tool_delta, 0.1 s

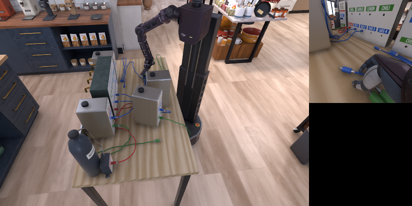R -78 957 1231, 28 82 -50, -85 -3 -52, 15, tips 13 20 105, 13 59 105, 6 37 62, -8 33 55, -18 33 50. Base. Camera 1830, 0 71 70, 100 0 0

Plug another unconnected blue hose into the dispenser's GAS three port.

R500500498500500500508t494492500i500500500m500500500r500501499l500500500 B500500500
